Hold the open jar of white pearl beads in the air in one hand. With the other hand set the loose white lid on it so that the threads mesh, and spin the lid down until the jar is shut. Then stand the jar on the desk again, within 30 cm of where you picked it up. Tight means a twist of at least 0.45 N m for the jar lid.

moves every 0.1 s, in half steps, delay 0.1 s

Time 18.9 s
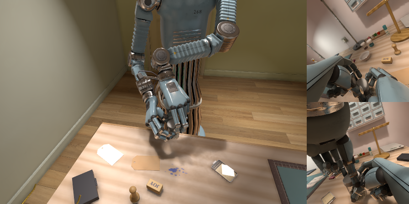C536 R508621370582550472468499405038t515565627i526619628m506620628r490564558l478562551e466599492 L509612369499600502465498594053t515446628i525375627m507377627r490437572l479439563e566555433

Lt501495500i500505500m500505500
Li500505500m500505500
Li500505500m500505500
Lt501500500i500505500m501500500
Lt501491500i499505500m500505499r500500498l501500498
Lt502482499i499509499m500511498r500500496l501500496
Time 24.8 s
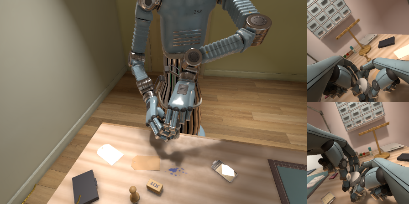C536 R508621370582551472468499405038t516565627i527619628m506619628r490564558l478562551e466599492 L510612368500600504541497591042t515443628i525384627m506385627r491438562l479439554e593549429

L501502502499536503500
L501502502499530503500r499499498l501499498
L501502502499528503500
L502502503501526502500
L499502503500524500500r500498499
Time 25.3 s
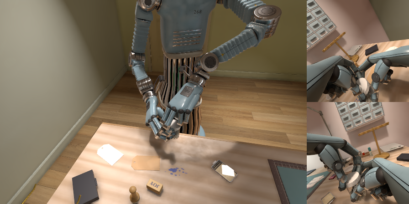C536 R508621370582550472468499405038t516565627i527619628m506619628r490564558l478562551e467599493 L510612368499600503567498574042t515443628i525384627m506385627r490437559l478437551e599542428

L499502503498522501500
Rt501524495m500480495 L499504506500522500500
L500504504500522500500
L499502503498516501500
hold
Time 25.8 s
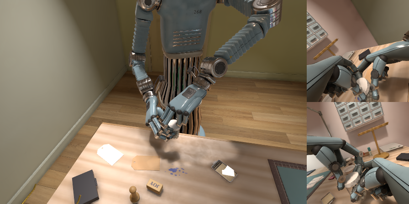C536 R508621370582550471467499406038t516565627i526619628m507619628r490564558l478562551e467599493 L510612368499600503580499560041t516443628i525384627m506385627r491436558l479437551e597533425

hold
Lt501478497m500514496
Lt500489499i500507499m500507498
Lt500501500i500499500m500500501l500500501
L499502506t500502500i500497500m500498500l500500501
Lm500498500l501500500
Ll500500499
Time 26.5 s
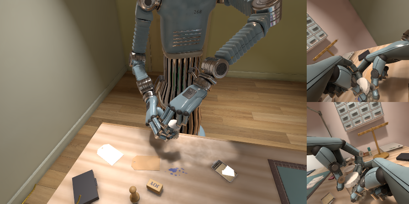C536 R508621370582550471467499406038t515564627i526619628m507619628r490564558l478562551e467599493 L510612368499600503580500559045t517445628i525383627m506384628r491436558l478437552e596531425

hold
L500498507502494499500t499505500i500492500m501490500r500502504l501502503
L501492506503482501500t499506500i501490500m501488500r500503506l501501504
L500490504503466501500t500505500i501490499m501488499r500501508l502502507e523546514
L500492500500446500500t500499500i501493499m501491499r500500505l501500504e509568518
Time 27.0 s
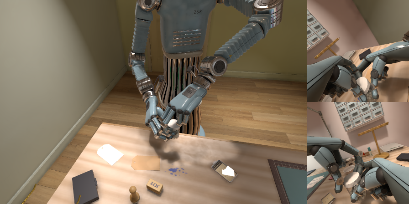C536 R508621370582550472468499405038t515564627i526619628m507619628r490564558l478562551e467599493 L510612369498600504576499564055t516449628i525377628m506378627r491438561l478438554e599534426

L499496498500432500500t500497500r500500503e486572518
L502498496500418500500m500497500r500500503l500500502
L502502496502406499500t500499500i500498500m500500501r500499506l501501505e418554509
L500506500502416499500t500497500i500502501m500505501
L499510503500442500500i500504501l501500503
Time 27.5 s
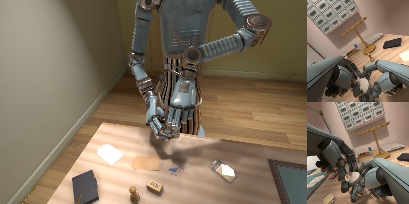C536 R509621370582550472468499405038t515564627i527618628m507619628r490564558l478562551e466599492 L511611368495600504518497598060t516448628i526373627m507369627r491438569l479439560e591551430

L499510503500470500500m500505500
Rt504525495 Lt500499500i499500500m499500500
L500502500t501496500i499501500m499501500r499500498l501500498
Lt501492500i499504500m500504500r499501496l501500496
Lt501486499i500508499m500508499
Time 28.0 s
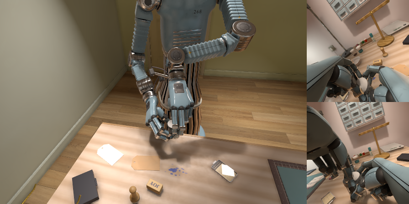C536 R508621370582551472468499405038t515565627i527619628m507619628r490564558l478562551e466599492 L510612369494600503491496599055t516446628i525376628m507374627r491437572l479439563e581555431

Lt501479498i499513499m500512498r500500496l501500496
Lt501480498m500510498r500500496l501500497
Lt502475496i499516498m500513498r500500496l501500497
L503500498498506501500i499517498r500500496l500500497
L502500496498518501500r500500496l500500497
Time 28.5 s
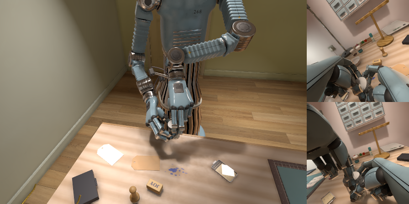C536 R508621370582551472468499405038t516565627i527619628m507619628r490564558l478562551e466599492 L510612369494600503491496599043t515439628i525380627m507381626r491438565l479439557e581555431

L503502498497524499500r500500496l500500497
L503502498496526500500i498516498r500500497l500499497
L503502498497528502500r499499497l500499497e537488496
L503502498498526501500
L502500496498524501500
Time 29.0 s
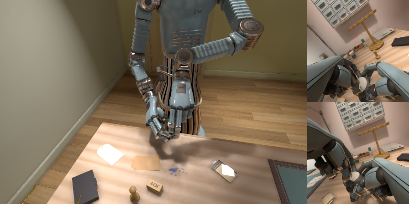C536 R508621370582551472468499405038t516565627i527619628m507619628r490564558l478562551e466599492 L510612369494600503512498599042t515439628i525381627m507381627r491438560l478438552e589553430

L501500497498522501500r500498499
L502502499498516501500
hold
hold
hold
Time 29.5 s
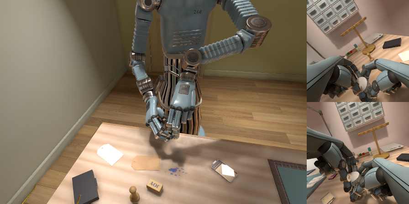C536 R508621370581551472468499405038t517565627i527619628m507619628r490564558l478562551e467599492 L510612369494600504527498596042t517440628i525380627m507381627r491436558l478438551e594551430

L502500499497514499500
L502500499496526500500
L502500499497528502500
L500502500497528502500
L500502500497530502500
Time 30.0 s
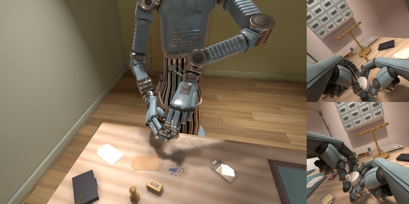C536 R508621370581551471467499406038t517564628i527619628m507619627r490564558l478562551e468599493 L510612369494600503540499592042t519439628i525380628m507382627r491436558l478438551e597549430

L500502500497530502500
Rt500525494i497480496m499482496 L500500500498520501500t496477496r499499499
L500500500498510501500
hold
hold
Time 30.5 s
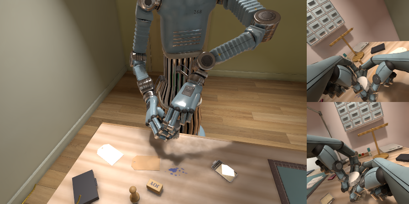C536 R508621370581551470466498406038t517564627i526618628m506618627r490564558l478562551e468599493 L511612369494600504554500584042t520439628i525379628m506382627r490436558l478438551e600546429

L498502501498514501500
L497502499497522502500t494477495
L500500500497518502500
hold
hold
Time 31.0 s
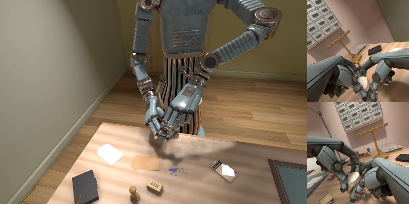C536 R508621370581551470466498406038t517564627i525618627m506618626r490564558l478562551e469599493 L511613368494600504561501579042t520439627i525379628m506382627r490435558l478438551e601544429

hold
Rt499526494i499481497m500483497 L500500500500500500500
Lt493478496
hold
hold
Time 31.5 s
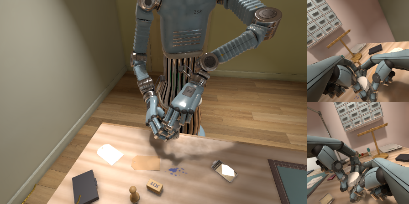C536 R508621370581551470466498406038t517564627i525619627m506618626r490564558l478562551e469600493 L511612368495600504559500581041t519438627i525379628m506382627r490435558l478438551e601544429

Lt496487498i500511499m501507498
Lt500498500i500502500m500501500
Lt500502500i500498500m500498500
Rt498525494m501483497 Lt500503500i500497500m500497500
Lr501500500l499500500
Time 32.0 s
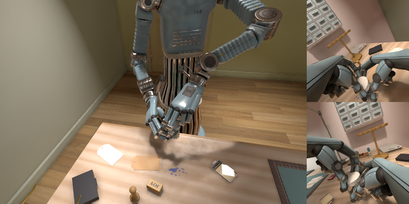C536 R508621370581551470466499406038t516564627i526619627m506618627r490564558l478562551e469599493 L511612368495600504559500580044t521440627i525378628m505382627r490435558l478438551e601544429

hold
L503490501498506501500t498502500i500497500m500498500
L506466499498508501500i500496500
L512450500499502503500t497512500i500489500m500492500r500501502l500500502
Rt504524495m499480495 L520452506500492507500t498510500i500495500m501492500r500501505l502502505
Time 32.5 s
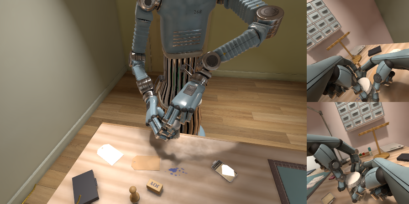C536 R508621370582550472468499405038t512565626i527618628m507619628r490564558l478562551e467599493 L511609368494600503562501578050t519443628i525375628m506378627r491435558l477438551e602541429

L529462508497482511500t498507500i501498500r500503507l502503506
L531476509498476515500r499501509l502501507
R495502503 L533484508500472519500r499500505
R483504506500502500500e505502511 L537486510500468519500r499499505l501498503
R467508511500506500500t505524495e506502520 L540486511498468520500r500500503l501499502
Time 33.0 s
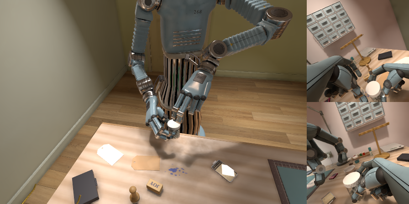C536 R508621371582551472468499405038t513565627i527618628m507619628r490564558l478562551e466599493 L518600370482598500547509588065t517451628i526370628m507370627r491438567l479440560e613546434

R452512518498508501500e489496528 L542486511498470520500r500500503l501500502
R438516522498510501500 L541486512500470519500r500500502
R424522526498512501500 L539486513500468519500l501500501e521534534
R423526527497514499500 L538488512497470518500
R435534524497512499500 L538488512497472518500
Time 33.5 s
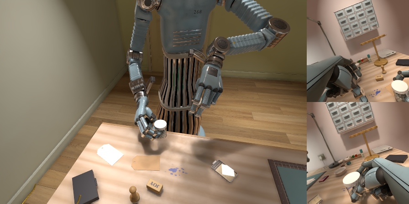C536 R493625375579551465461497408038t515565627i527619628m507619628r490564558l478562551e462597500 L529595372465593491516515597065t517451628i526370628m507370627r491437571l479440562e621558444

R450540517498508501500 L537490510499472517500
R465542512500506500500 L531492509500476514500
R479538508500504500500 L524494508500480512500
R489530505 L519494507501484509500
R494518501 L512496504499490506500
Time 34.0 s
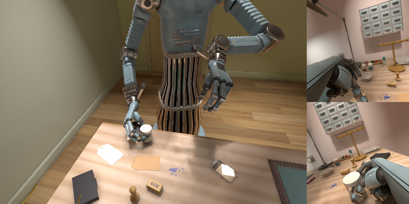C536 R480636379576550458454496411038t515565627i527619628m507619628r490564558l478562551e454594503 L537592375455587480490517598065t517451628i526370628m507370627r491437571l479439562e624566452

R496508500 L506498501499496503500
hold
R501502502
hold
Rt502515498i498488499m499488498
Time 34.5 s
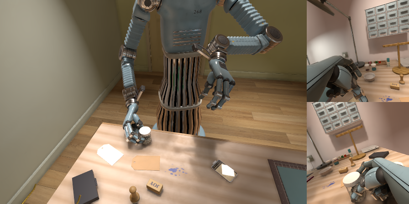C536 R479638380576550458454496411038t515565627i527619628m507619628r490564558l478562551e453593502 L539591375453585478485517597065t517451628i526370628m507370627r491437571l479439562e624568454

Rt500502500i500498500m500498500
Rt500498500i500502500m500502500
Rt500496501i500503500m500504500
Rt500490501i500507500m500507500r500499502l500500502
Rt500487501i499510499m500510499r500497505
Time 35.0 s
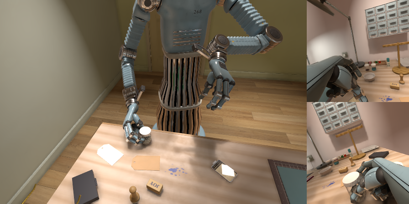C536 R479638380576550458454496411043t515562627i527622628m507622628r490564558l478562551e453593502 L539591375453586478485517597065t517451628i526370628m507370627r491437571l479439562e624568454

Rt500490500i499506499m500505499r500499508l501499507
Rt501496500i499500499m500500499r500500506l502497506
R495496503t501490499i500507500m500507500r500500504l502499507
R480494510t501490499i500508500m500509500r500500503l501500505
R464486518m500508500r500500503
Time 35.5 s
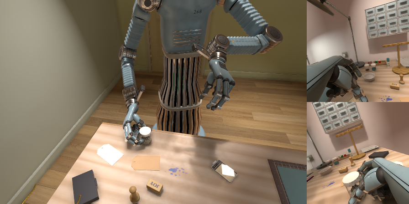C536 R479638380576550458454496411064t516549628i526629627m507629627r491562566l479560559e453593502 L539591375453586478485517597065t517451628i526370628m507370627r491437571l479439562e624568454

R450472526501500502500r500500503
R442458532504502502500r500500503l501500501
R445446529507500503500
R454440524509500506500r500501502
R462446519509500506500
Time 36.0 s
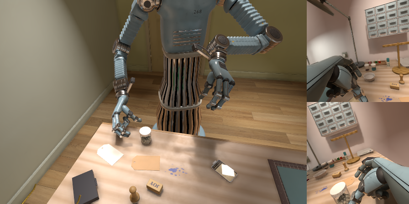C536 R466629387575553459453498412079t517542627i526637627m507637627r491562570l479560563e443585510 L539591375453586478485517597065t517451628i526370628m507370627r491437571l479439562e624568454

R475460513505500504500
R489480505
hold
R500498500
hold
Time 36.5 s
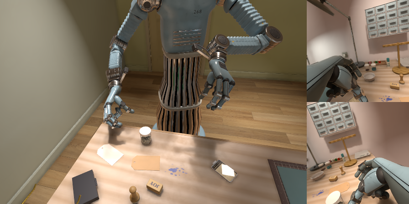C536 R459621390573557462453501412079t517542627i526637627m507637627r491563571l480560563e440582515 L539592375453586478485517597065t517451628i526370628m507370627r491437571l479439562e624568454

hold
hold
hold
hold
hold
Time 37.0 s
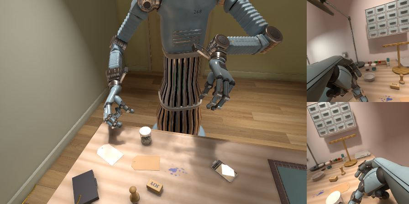C536 R460621390573557462453500412079t517542627i526637627m507637627r491563571l480560563e440582515 L539591375453586478485517597065t517451628i526370628m507370627r491437571l479439562e624568454

hold
hold
hold
hold
hold
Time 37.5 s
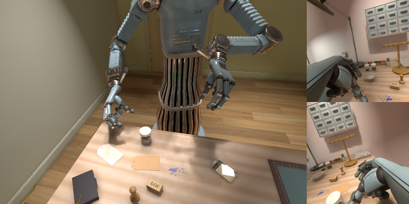C536 R460621390573557462453500412079t517542627i526637627m507637627r491563571l480560563e440582515 L539591375453586478485517597065t517451628i526370628m507370627r491437571l479439562e624568454

done
